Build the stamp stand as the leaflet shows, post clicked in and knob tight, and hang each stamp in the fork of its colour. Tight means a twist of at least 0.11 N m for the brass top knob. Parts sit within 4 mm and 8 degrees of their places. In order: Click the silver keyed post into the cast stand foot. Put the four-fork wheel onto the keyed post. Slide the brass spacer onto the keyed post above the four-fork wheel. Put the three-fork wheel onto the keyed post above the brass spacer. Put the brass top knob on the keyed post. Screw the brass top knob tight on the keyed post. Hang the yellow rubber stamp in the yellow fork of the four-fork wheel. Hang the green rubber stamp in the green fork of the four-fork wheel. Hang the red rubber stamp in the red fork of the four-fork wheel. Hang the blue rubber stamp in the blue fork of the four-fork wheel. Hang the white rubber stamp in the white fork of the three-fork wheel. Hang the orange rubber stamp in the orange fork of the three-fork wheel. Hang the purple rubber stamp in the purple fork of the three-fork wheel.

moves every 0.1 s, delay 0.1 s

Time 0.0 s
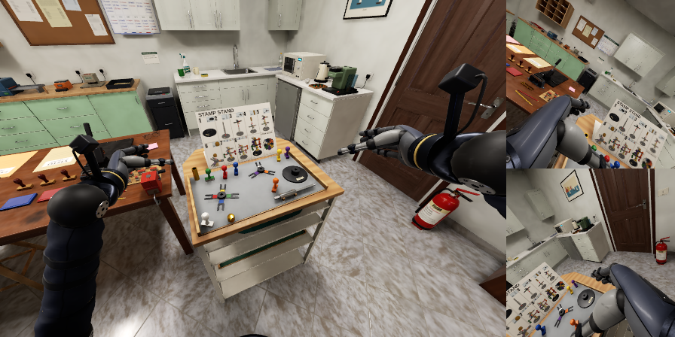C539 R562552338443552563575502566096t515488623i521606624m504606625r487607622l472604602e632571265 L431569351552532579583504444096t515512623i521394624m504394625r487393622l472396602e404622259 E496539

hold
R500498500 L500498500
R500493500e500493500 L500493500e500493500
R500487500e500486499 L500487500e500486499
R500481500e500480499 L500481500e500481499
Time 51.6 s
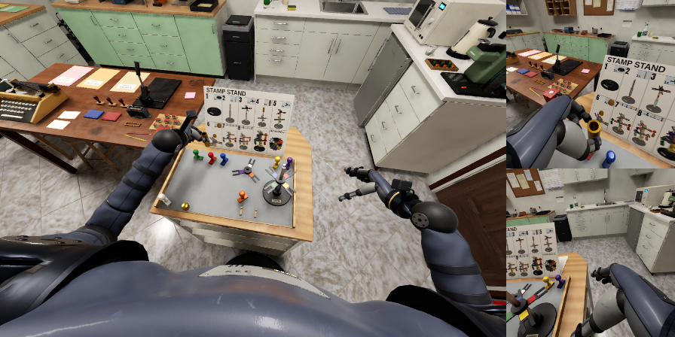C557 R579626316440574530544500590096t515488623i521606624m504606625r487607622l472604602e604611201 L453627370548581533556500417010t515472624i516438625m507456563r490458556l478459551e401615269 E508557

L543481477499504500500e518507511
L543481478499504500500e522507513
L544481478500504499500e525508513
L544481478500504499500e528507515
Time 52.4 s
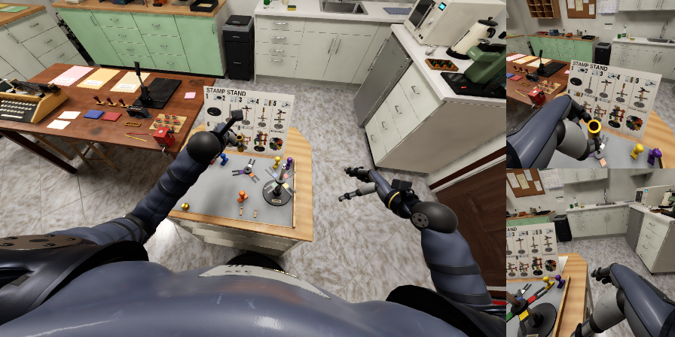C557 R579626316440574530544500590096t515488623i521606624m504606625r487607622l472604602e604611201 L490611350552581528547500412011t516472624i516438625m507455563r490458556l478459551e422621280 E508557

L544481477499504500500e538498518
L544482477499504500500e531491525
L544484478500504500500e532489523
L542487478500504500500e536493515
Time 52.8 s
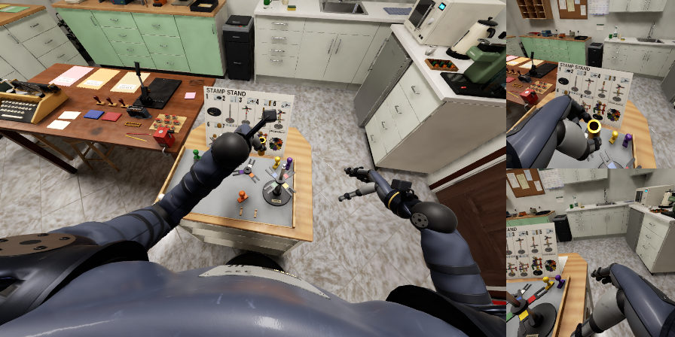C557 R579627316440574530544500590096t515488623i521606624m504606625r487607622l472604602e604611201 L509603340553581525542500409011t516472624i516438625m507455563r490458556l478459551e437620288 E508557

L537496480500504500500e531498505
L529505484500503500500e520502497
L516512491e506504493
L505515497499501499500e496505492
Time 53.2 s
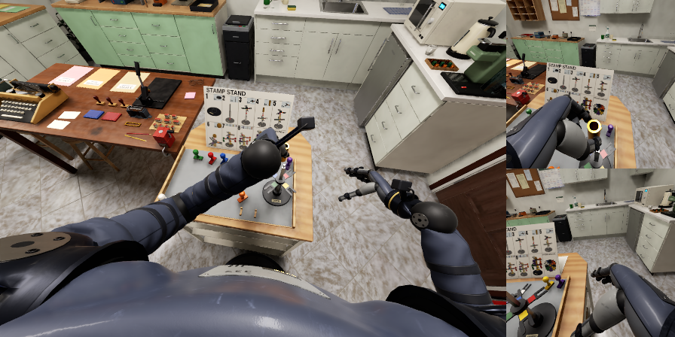C557 R578627316440574530544500590096t515488623i521606624m504606625r487607622l472604602e604611201 L525601332554581522538501407011t516472624i516438625m507455563r490458556l478459551e450618291 E508557

L499511500
hold
L500499500
hold
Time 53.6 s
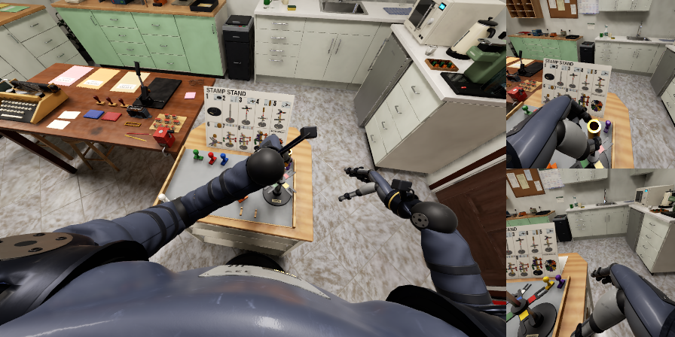C557 R579626316440575530544500590096t515488623i521606624m504606625r487607622l472604602e604611201 L527605331555581521537499407011t516472624i516438625m507455563r490458556l478459551e449620289 E508557

hold
hold
L499500500
L500502501500500501500
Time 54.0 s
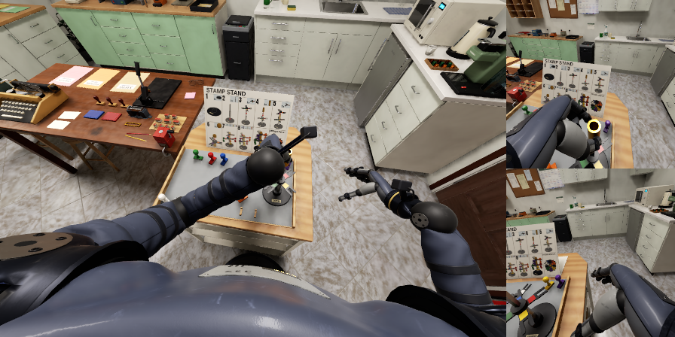C557 R578627316440574530544500590096t515488623i521606624m504606625r487607622l472604602e604611201 L527605331555581521537499407011t516472624i516438625m507455563r490458556l478459551e449620289 E508557

L500504501
L500504501
L500505500
L500505500
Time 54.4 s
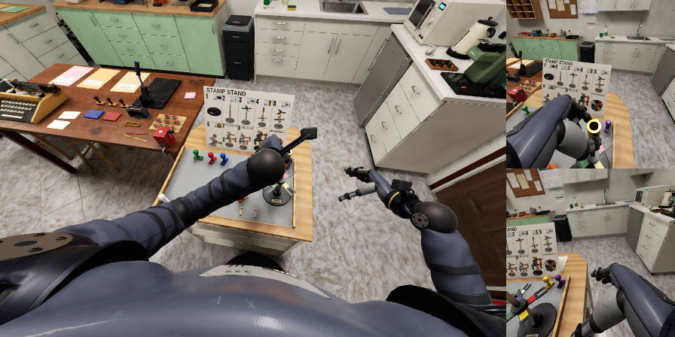C557 R579627316440574530544500590096t515488623i521606624m504606625r487607622l472604602e604611201 L527607331554581521537500407011t516472624i516438625m507455563r490458556l478459551e448620289 E508557

L499505500
L499505500
L500504499
L500504499
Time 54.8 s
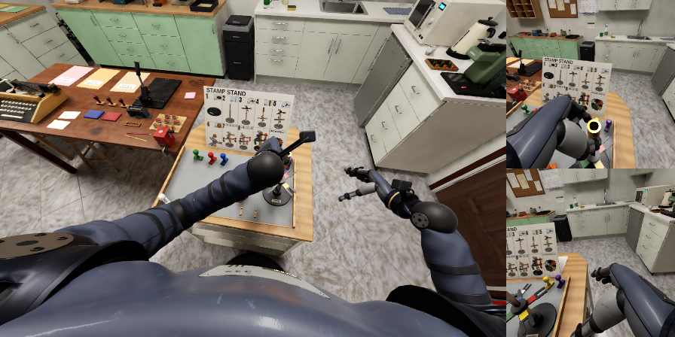C557 R579626316440574530544500590096t515488623i521606624m504606625r487607622l472604602e604611201 L527609331554581521537500407011t516472624i516438625m507455563r490458556l478459551e447621288 E508557

L500505500
L500505500
L500504500
L500504500
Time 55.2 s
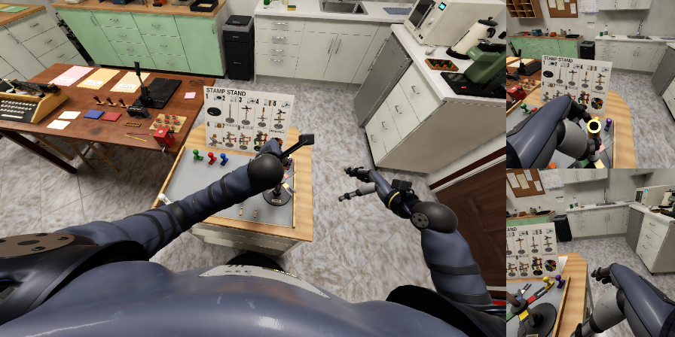C557 R579627316440574530544500590096t515488623i521606624m504606625r487607622l472604602e604611201 L527611331554581521537500407011t516472624i516438625m507455563r490458556l478459551e446621286 E508557

L499504499
hold
hold
L500499500
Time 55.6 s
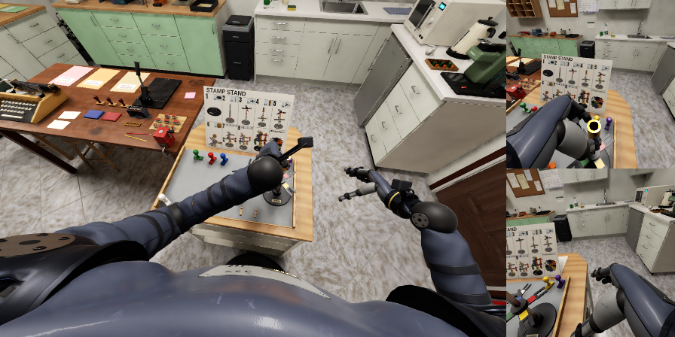C557 R579627316440574530544500590096t515488623i521606624m504606625r487607622l472604602e604611201 L527613331554581521537500407011t516472624i516438625m507455563r490458556l478459551e445622286 E508557

hold
L500503501499500500500
L501509501
L500515500499500501500
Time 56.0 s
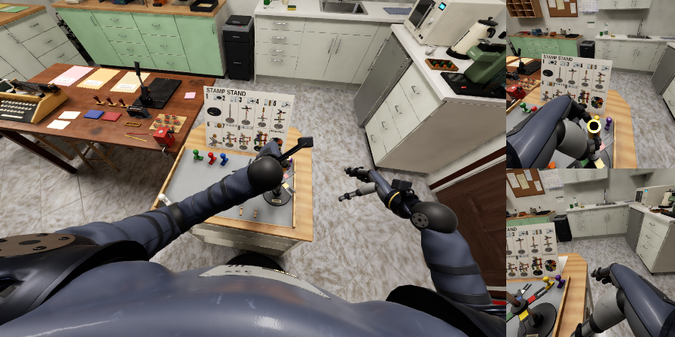C557 R579627316440574530544500590096t515488623i521606624m504606625r487607622l472604602e604611201 L527613331554581521537500407011t516472624i516438625m507455563r490458556l478459551e445622285 E508557

L500520499e491503494
L500523499e489503493
L499523500e489504492
L499521500e491504492
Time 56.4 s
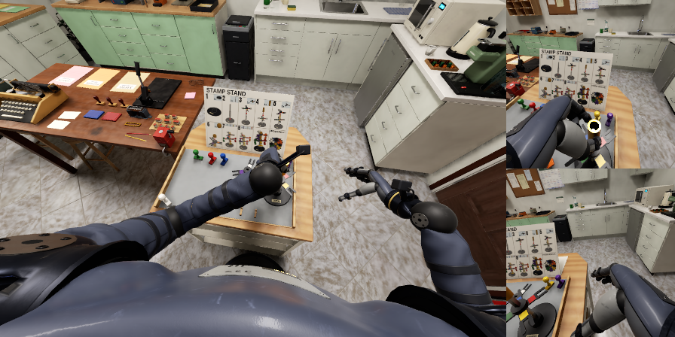C557 R579627316440574530544500590096t515488623i521606624m504606625r487607622l472604602e604611201 L527622331553582520537499407011t516472624i516438625m507455563r490458556l478459551e442623283 E508557

L500518499e493503493
L500514500
L500511500
L500507500
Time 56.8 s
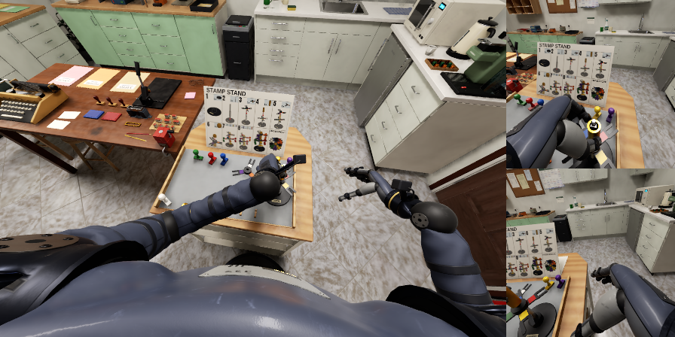C557 R579626316440574530544500590096t515488623i521606624m504606625r487607622l472604602e604611201 L527629331553582520537499407011t516472624i516438625m507455563r490458556l478459551e439624280 E508557

hold
hold
hold
L500500499t501494499i501506499
Lt501500500i500501500
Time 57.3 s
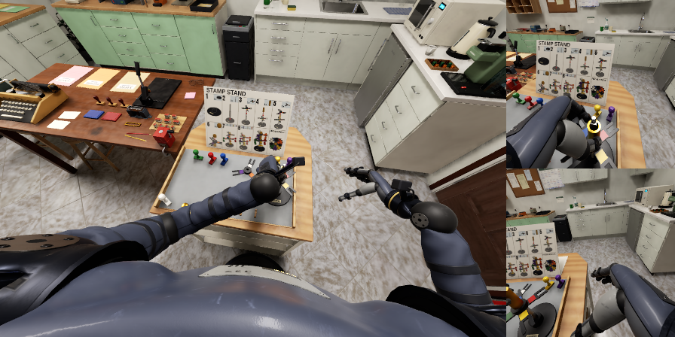C557 R579626316440574530544500590096t515488623i521606624m504606625r487607622l472604602e604611201 L527631331553582520537499407011t516472624i516438625m507455563r490458556l478459551e439625279 E508557

Lt500502500i500499500
Lt500503500i500498500
Lt500503500i500496500
Lt500507500i500490500m500500502r500501502l500501501
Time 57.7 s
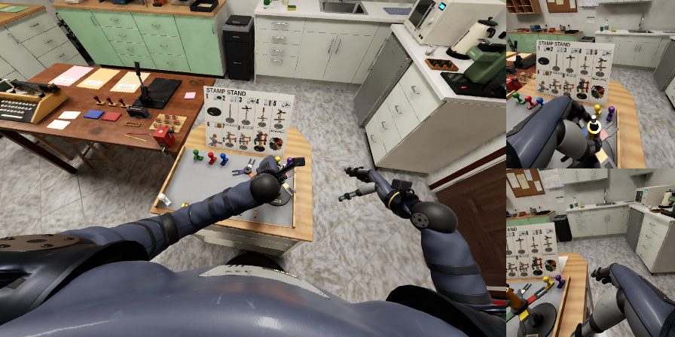C557 R579626316440574530544500590096t515488623i521606624m504606625r487607622l472604602e604611201 L527631331553582520537499407015t515475624i516436626m507455563r490458556l478459551e439625279 E508557

Lt500507500i500489500m500503504r500502506l501503503
Lt500505500m500502507r500501505l501502505
Lm500501507
Lm500500506r500500502l500500502
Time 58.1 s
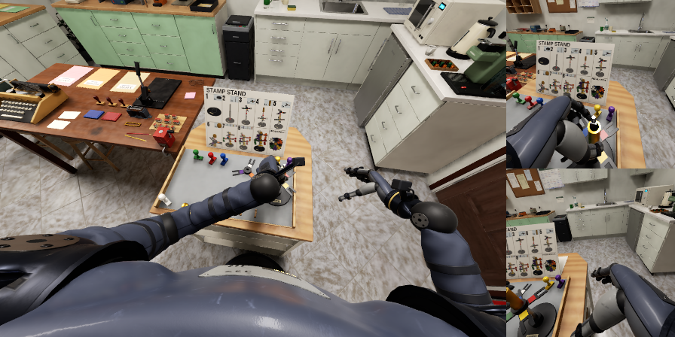C557 R579626316440574530544500590096t515488623i521606624m504606625r487607622l472604602e604611201 L527631331553582520537499407026t515482624i516425626m507457568r490459561l479461555e439625279 E508557

Lm500499504r500500502l500499503
Li499500500m500499503
Lr500500502l500500503
Lr500500502
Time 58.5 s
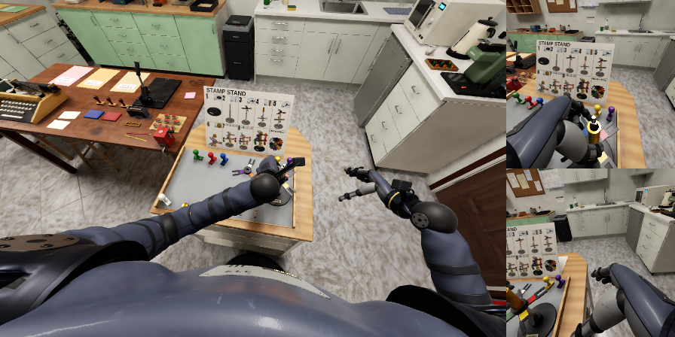C557 R579626316440574530544500590096t515488623i521606624m504606625r487607622l472604602e604611201 L527631331553582520537499407027t515482624i515424626m507456574r490459563l478460558e439625279 E508557

Lr500500502
Lr500500502l501500501
hold
L494498498
L484496494
L474496493500502500500t499506500i500494500
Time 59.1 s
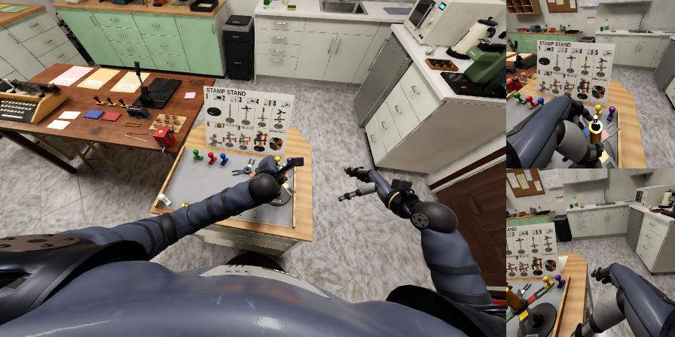C557 R578627316440574530544500590096t515488623i521606624m504606625r487607622l472604602e604611201 L525631330553582520537499407027t515482624i515424626m507456574r490460566l479461560e438625279 E508557

L467497495500505500500e462494496
L470503503500510500500t500505500e456489501
L478511513500515501500e458484506
L485515519500517501500e462481510
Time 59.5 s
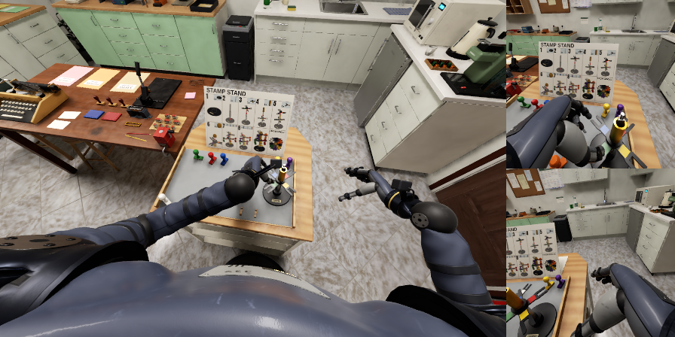C557 R579626316440574530544500590096t515488623i521606624m504606625r487607622l472604602e604611202 L514631329555582516530499404035t515488624i515419626m507456574r490460566l479461560e423623278 E508557

L487516521499518501500
L488517521499518501500
L488516521500518501500
L487516521501518501500
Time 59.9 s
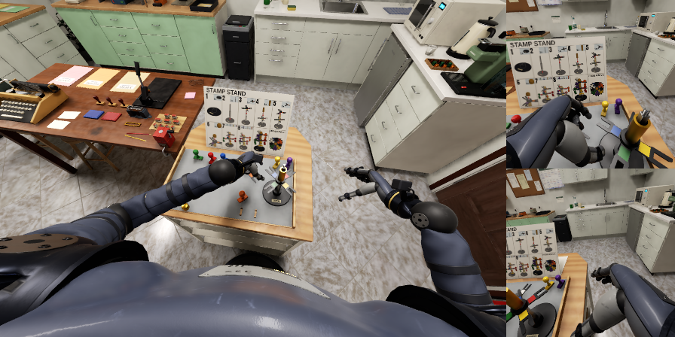C557 R579626316440574530544500590096t515488623i521606624m504606625r487607622l472604602e604611201 L508638338555584499501499400036t515488624i515418626m507456574r490460566l479461560e409614282 E508557

L487517521500519501500
L488518521500519501500
L488517522500518500500
L488517521501518500500
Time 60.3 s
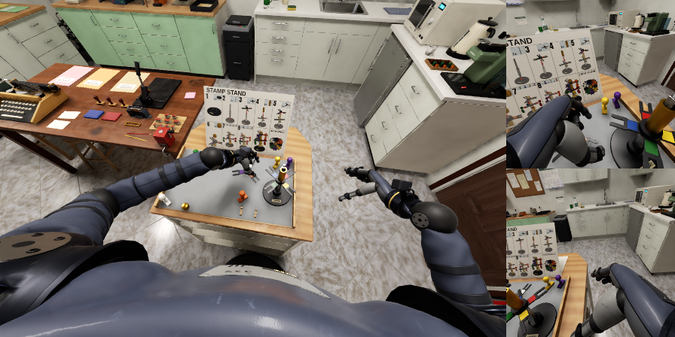C557 R579626316440574530544500590096t515488623i521606624m504606625r487607622l472604602e604611201 L503645345552584486477499403036t515488624i515418626m507456574r490460566l479461560e401604289 E508557

L488516521501518501500
L488516521501518501500
L488516522501518501500
L489518520501516501500
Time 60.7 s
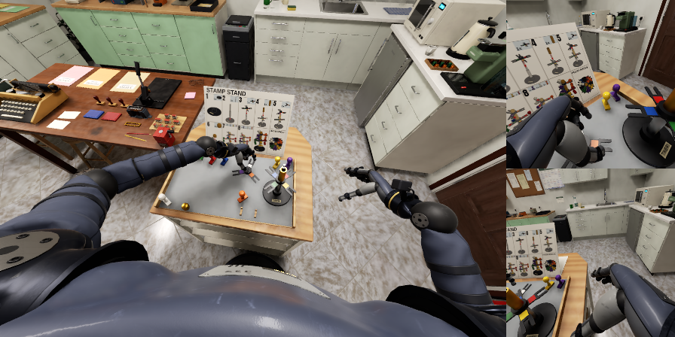C557 R579626316440574530544500590096t515488623i521606624m504606625r487607622l472604602e604611201 L498652354546585474452499412036t515488624i515418626m507456574r490460566l479461560e401595298 E508557

L492520516501515500500
L495521510500511500500e519507507
L497519504500505500500
L499513501
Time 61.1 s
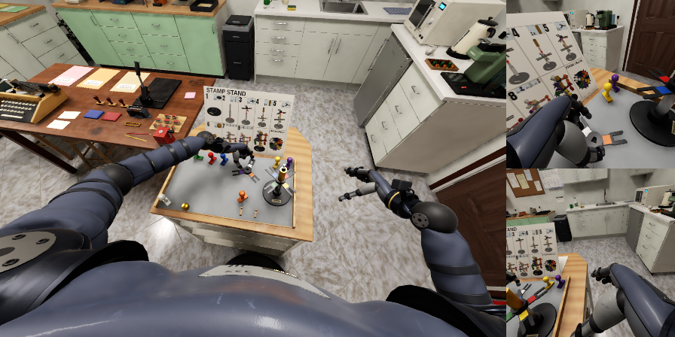C557 R579626316440575530544500590096t515488623i521606624m504606625r487607622l472604602e604611201 L494660361539585466435499424036t515488624i515418626m507456574r490460566l479461560e408597303 E508557

L500507499
hold
hold
L500509500
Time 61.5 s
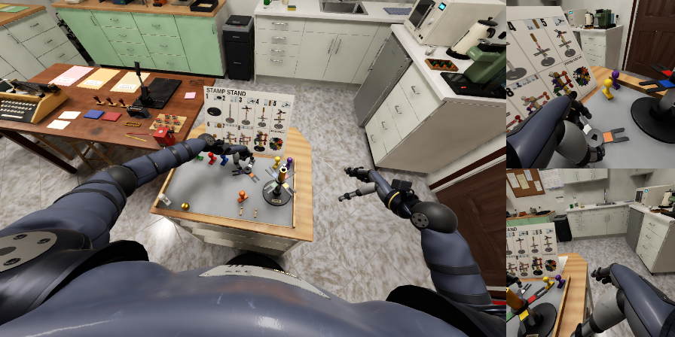C557 R579626316440574530544500590096t515488623i521606624m504606625r487607622l472604602e604611201 L494664361539585466434500425036t515488624i515418626m507456574r490460566l479461560e410598303 E508557

L500518500501501501500t500494500i500504500
L501521499i500505500
L500517500t500494500
L500511499t500496500i500506500
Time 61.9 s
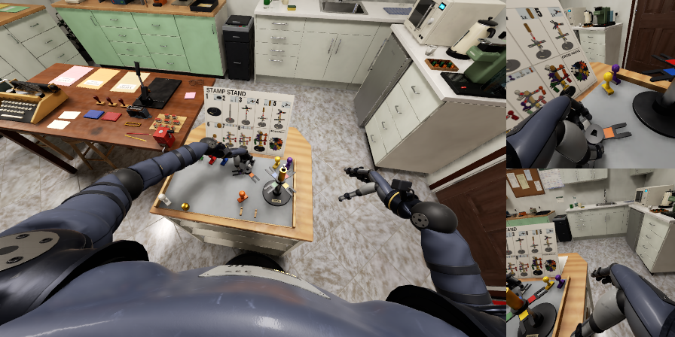C557 R579627316440574530544500590096t515488623i521606624m504606625r487607622l472604602e604611201 L494671361538586466433500426029t515483624i515422626m507456574r490460566l479461560e413601302 E508557

Lt500496500i500507500
Li500507500
Lt500496500i500507500
Lt500496500i500508500
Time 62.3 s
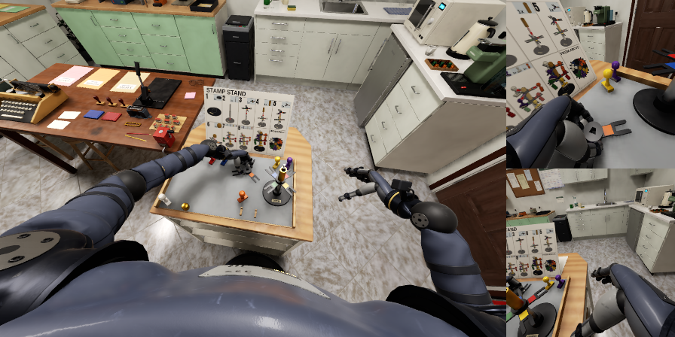C557 R579626316440574530544500590096t515488623i521606624m504606625r487607622l472604602e604611201 L494673361538586466433500425022t515480625i515429626m507456574r490460566l479461560e415602301 E508557

Lt500497499i501506498
Lt501489498i502513497m500500498r500500498l500500498
Lt502481495i503519494m500500497r500500497
L500498500t501482496i502515496m500500497l501500497
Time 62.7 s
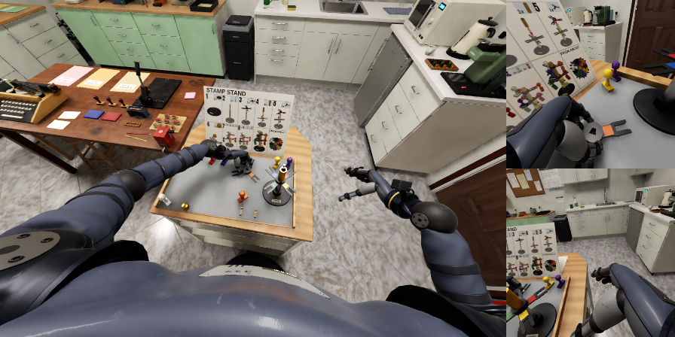C557 R579627316440574530544500590096t515488623i521606624m504606625r487607622l472604602e604611201 L494673361538586466433500425020t515480624i515432626m507456573r490460565l479461559e415602301 E508557

L500487500500499500500t500490498i500508498m500500497r500500497
L500474500500498500500m500500497r500500497l501499497
L500462500500495500500i501509498m500500497
L500454499500491500500m500500497r500500497l500500498e472474503
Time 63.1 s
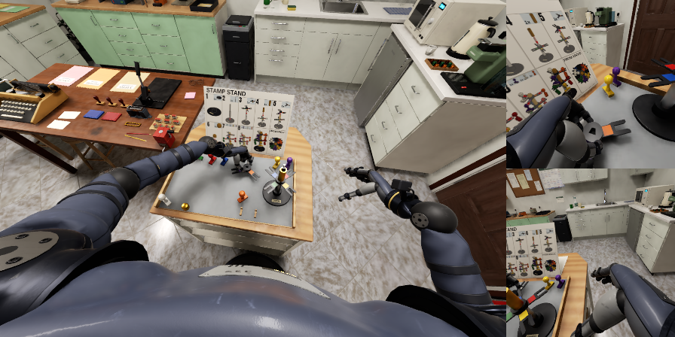C557 R579627316440574530544500590096t515488623i521606624m504606625r487607622l472604602e604611201 L494665361538586467435500424020t515479624i515431626m507456569r490460561l479460556e411600302 E508557

L501449498500487500500t501490498i502510497m500500497l500500498e471470503
L501447497500485499500t501488498i501512497m500500497r500499497l500500498
L502447497499484499500t502486497i502514496m500500497l500499498
L502447497499484500500t502484497i502516496m500500497r500499498l500499498
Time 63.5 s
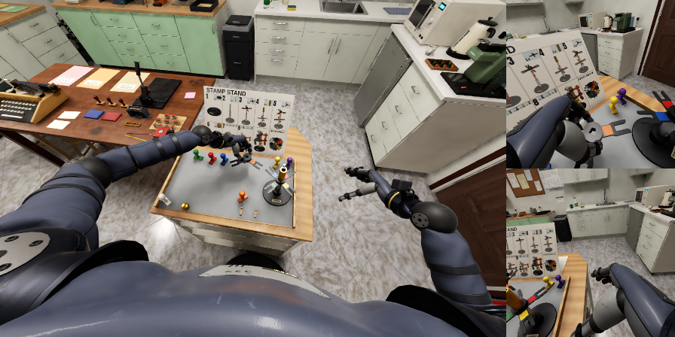C557 R579626316440574530544500590096t515488623i521606624m504606625r487607622l472604602e604611201 L494644360544586476451501413020t515479624i515431625m507456565r490459558l479460553e400589303 E508557

L502447497499485500500t502481496i503518495m500499498r500499498
L502447498499485500500t501480495i503520494l500499499
L502447497499484500500r500499499l500499499
L503447495500483500500r499499499
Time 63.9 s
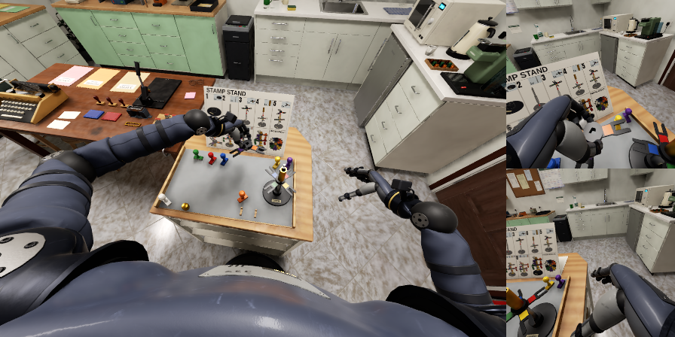C557 R579626316440574530544500590096t515488623i521606624m504606625r487607622l472604602e604611201 L495621360549586486472500404020t515478624i515432625m507455563r490458556l478459551e395583302 E508557

L505449491500483500500e504487510
L508451487500483500500
L511457481499482500500
L516466475499482500500
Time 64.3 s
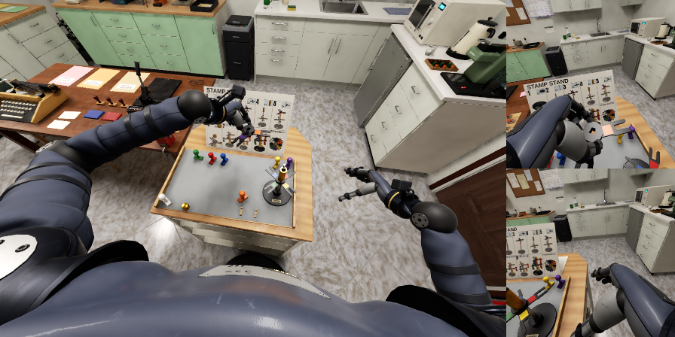C557 R579627316440574530544500590096t515488623i521606624m504606625r487607622l472604602e604611201 L497602357551586497494500400020t515478624i515432625m507455563r489457556l478458551e396578306 E508557

L522480466499483500500
L527495459499483501500
L533508460499482501500e558513523
L537518466500482501500e567517518
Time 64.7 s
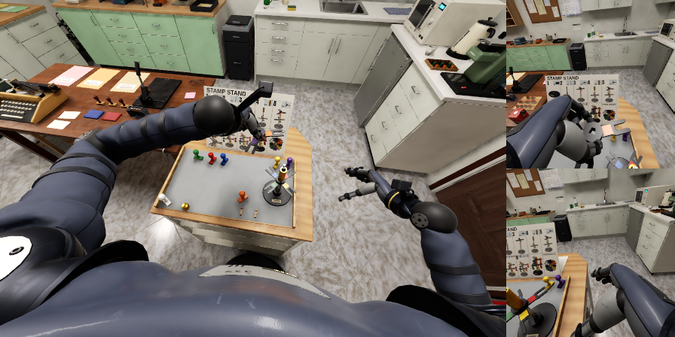C557 R579627316440575530544500590096t515488623i521606624m504606625r487607622l472604602e604611201 L505592344550586510521500402020t515478624i515432625m507455563r489457556l478458551e410579314 E508557

L539526476500483501500e566520510
L539532484499485501500e560521502
L532533489499488500500e546519496
L523530492500491500500e531517493
